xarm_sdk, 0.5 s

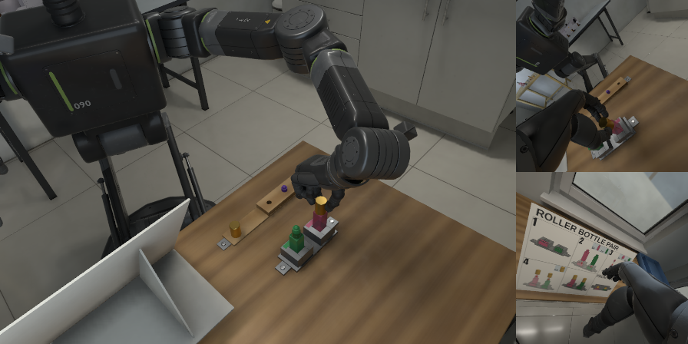R 453 -138 283, 0 0 -100, 100 0 0, 96, tips 15 -12 123, 21 106 124, 4 106 125, -13 107 122, -28 104 102. L 524 351 104, -1 -1 -100, 96 28 -1, 18, tips 17 -30 124, 24 -63 125, 5 -63 125, -10 -43 56, -22 -42 51. Base. Camera 944 115 641, -70 20 -69, 35 93 -9
right.set_servo_cartesian([453.2, -137.6, 282.9, -179.8, 0.1, 90.0])
right.set_gripper_position(850)
right.move_thumb(14.9, -12.0, 123.1)
right.move_index(21.1, 105.6, 124.2)
right.move_middle(4.0, 106.3, 125.3)
right.move_ring(-12.5, 106.7, 121.6)
right.move_little(-28.1, 104.4, 102.2)
left.set_servo_cartesian([523.6, 351.3, 104.4, -179.5, 0.2, 106.5])
left.set_gripper_position(157)
left.move_thumb(17.1, -30.1, 124.0)
left.move_index(23.9, -63.2, 125.1)
left.move_middle(5.0, -62.5, 125.1)
left.move_ring(-10.0, -43.3, 56.0)
left.move_little(-21.8, -41.5, 51.0)
base.move(0.0, 0.0, 0.0)

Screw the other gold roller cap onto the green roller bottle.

right.set_servo_cartesian([453.0, -137.9, 283.0, -179.8, 0.1, 90.0])
left.set_servo_cartesian([513.9, 330.6, 134.4, -179.6, 0.2, 123.8])
left.set_gripper_position(313)
left.move_thumb(15.7, -21.6, 124.0)
left.move_index(23.9, -72.0, 125.1)
left.move_middle(6.0, -72.1, 125.1)
left.move_ring(-9.9, -41.1, 63.7)
left.move_little(-21.0, -38.6, 58.3)
base.move(0.1, 0.0, 0.0)
